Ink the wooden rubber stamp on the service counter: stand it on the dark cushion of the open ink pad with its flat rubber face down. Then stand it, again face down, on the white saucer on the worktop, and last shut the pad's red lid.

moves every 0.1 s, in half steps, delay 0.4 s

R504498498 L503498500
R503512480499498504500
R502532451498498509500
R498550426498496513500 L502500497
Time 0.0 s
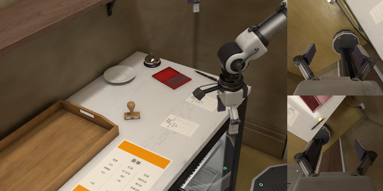C535 R541650620500600500485500599096e617575630 L550674456500600500485500599096e618579466

R493556410496496515500
R485558404495494516500
R478556403494494518500
R470554404494494518500
R463550407494496518500
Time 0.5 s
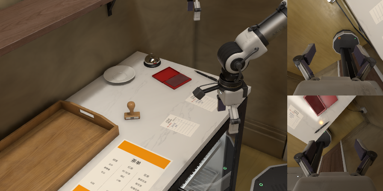C535 R541657610494600499483500599096e617574625 L550674456500600499485501599096e618579466

R456548406494496518500
R450544407494494518500
R443540409494494515500
R438536413494494515500
R433532416494496515500
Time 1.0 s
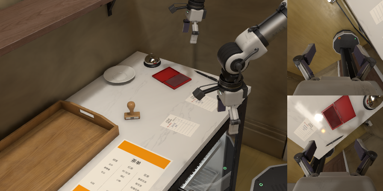C535 R533671586480598496479500598096e609573602 L550674456500600499485501599096e618579466

R429528418495496516500
R425528418494496515500
R425526418494494515500
R423526419494494515500
R422524421496496515500
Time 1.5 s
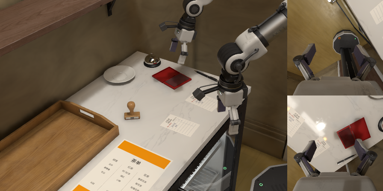C535 R518681564469595492475500597096e599581580 L550675456500600499485501599096e618579466

R422524421496496515500
R422524418495494516500
R428524423494496515500
R436520432495496514500
R448516446497496510500
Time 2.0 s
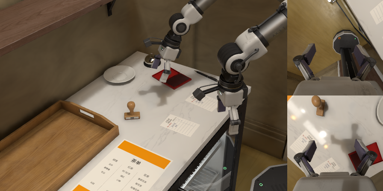C535 R498688544459591488472500596096e588596566 L550675456500600499485501599096e618579466

R462510461498498509500
R480506477498498506500
R492500491
R498496499498500503500
hold
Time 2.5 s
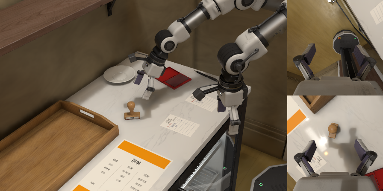C535 R483693528452586484469500595096e578614560 L550675456500600500485500599096e618579466

hold
hold
hold
R505498504
hold
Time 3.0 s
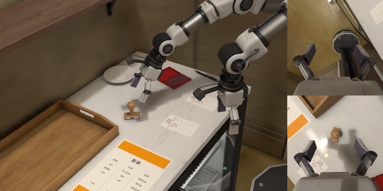C535 R479694525450585483468500595096e576618559 L550674456500600500485500599096e618579466

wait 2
R488522496500500500479
R474544491500500500466
R469556491
R472546494
R487528498
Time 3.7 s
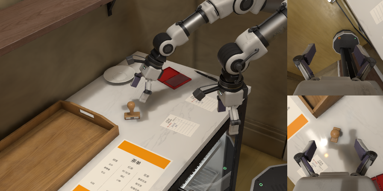C535 R480694525450585483468500595096e577618559 L550675456500600500485500599096e618579466

hold
hold
R503496502499500502460
R503498502500500500460
R503500502500500500460
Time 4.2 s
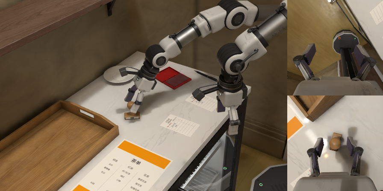C535 R473705523450585483468500595062e571633559 L550675456500600500485500599096e618579466

R503498502500500500460
R503498502500500500490
R503498502500500500490
R503498502500500500490
hold
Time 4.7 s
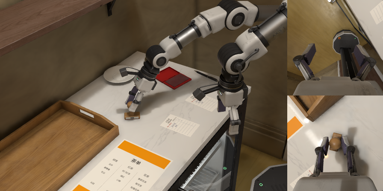C535 R473705523450585483468500595029e571633559 L550675456500600500485500599096e618579466

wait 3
R506468505500498500500
R513440512500496500500
R535436539500488500500
R559458568500478500500
R573478588500474500500
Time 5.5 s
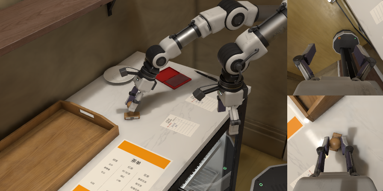C535 R473705523450585483468500595029e570633559 L550675456500600500485500599096e618579466

R577492594498472499500
R577500594500470497500
R575500592501470498500
R578500592501470498500
R580500593501470498500
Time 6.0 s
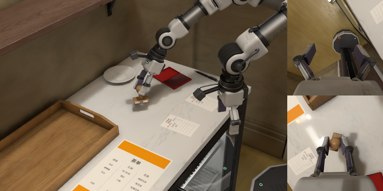C535 R484694536452584476455499589029e577612565 L551674456500600500485500599096e618579466

R580502593501470498500
R578502592501470498500
R578504589501472498500
R573506583501474498500
R563508573501476498500
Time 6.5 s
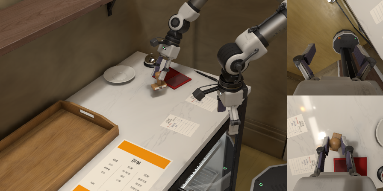C535 R503694559460584465434499575029e582595585 L550675456500600500485500599096e618579466

R549508555501482498500
R529506532501490498500
R513504510501496498500
R503500500
hold
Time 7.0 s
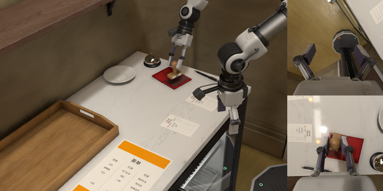C535 R520695580468584456419500558029e588590613 L550674456500600500485500599096e618579466

hold
R506518502
R508536503
R506538502
R503524500
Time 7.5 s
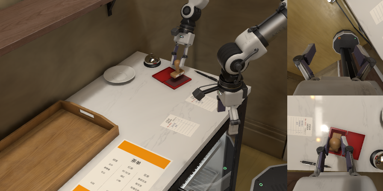C535 R522696582471585456417500556029e589591619 L550675456500600500485500599096e618579466

hold
R504502498502500501519
hold
hold
hold
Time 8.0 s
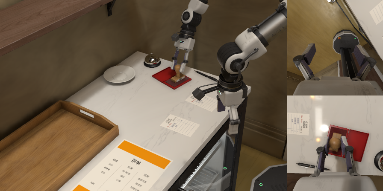C535 R522702583470585456417500556029e586594620 L550675456500600499485501599096e618579466

hold
hold
R501496498
R500496497
R500496497
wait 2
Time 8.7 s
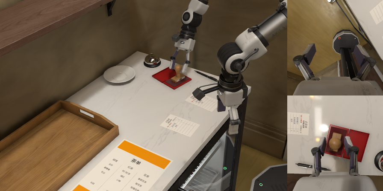C535 R522703583470585456417500556048e586594619 L550674456500600500485500599096e618579466

hold
hold
R501498498
R502498497
R502498497
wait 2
R503498500500500500460
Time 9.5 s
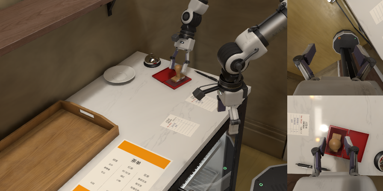C535 R522703582470585456417500556048e586594619 L550674456500600500485500599096e618579466

R503498500500500500460
R503498500500500500460
R501498498500500500469
R501494498
R494472501500502500500
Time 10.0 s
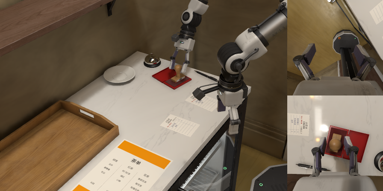C535 R522703582470585456417500556040e586594618 L550674456500600500485500599096e618579466

R484450505500508500500
R454454511500520500500
R425474516500530500500
R405492519500536500500
R399496521500538503500
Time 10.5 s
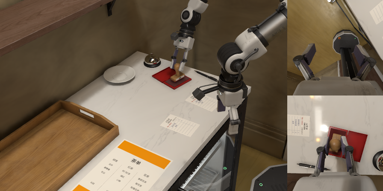C535 R521699582470585456418500557029e586593618 L550675456500600500485501599096e618579466

R400498522500540503500
R405496523500540503500
R405496523500540503500
R405498523500540503500
R403500522500540503500
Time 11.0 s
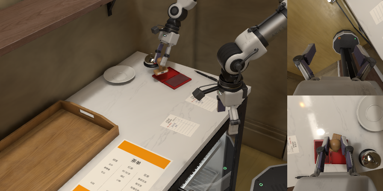C535 R500695587460585466435501576029e583596614 L550675456500600499485501599096e618579466

R403500522502538501500
R404502520502538501500
R409506521500538503500
R421510518500532503500
R439510514500526503500
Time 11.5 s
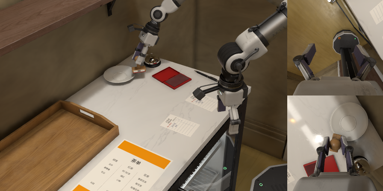C535 R476695593451585481465501594029e573608606 L550675456500600499485501599096e618579466

R470506507
R493502502500506503500
hold
R506496499
hold
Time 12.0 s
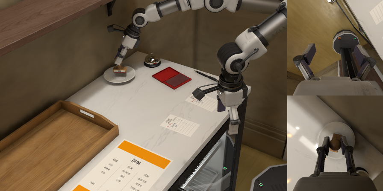C535 R455697597448585495491500600029e562633600 L550675456500600499485501599096e618579466

hold
hold
hold
hold
R510496500
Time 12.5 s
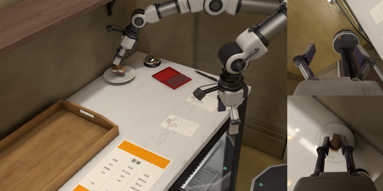C535 R455697597447585496492500600029e562636599 L550674456500600500485500599096e618579466

hold
R510498500
hold
R506496499
hold
R506508499
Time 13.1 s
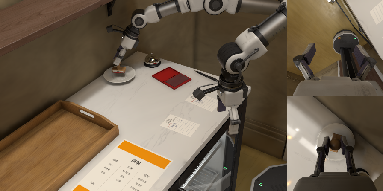C535 R455697597447585496492500600029e562635600 L550674456500600500485500599096e618579466

R507528500
R507538500
R507530500
R506516499
hold
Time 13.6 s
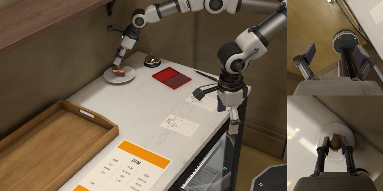C535 R455698597447585496492500600029e562635600 L550674456500600500485500599096e618579466

R506502499500500500531
hold
hold
hold
hold
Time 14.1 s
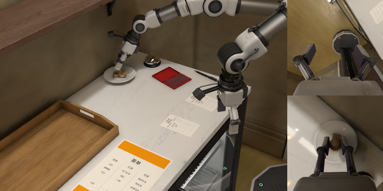C535 R456704597447585496492500600029e561638600 L550674456500600500485500599096e618579466

hold
hold
hold
hold
hold
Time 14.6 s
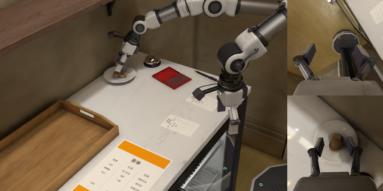C535 R455704597448585495492500600060e561638600 L550675456500600500485500599096e618579466

hold
R503496500
hold
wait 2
R508472499
R513446500503498500490
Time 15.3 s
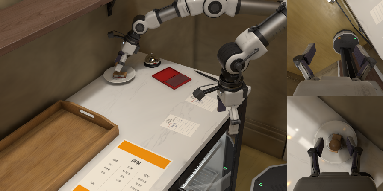C535 R455704598447585496492500600060e561638600 L550674456500600500485500599096e618579466

R533436503506492495500
R558452504511482486479
R575472507515476481500
R580490508516474479490
R581502509517474478500
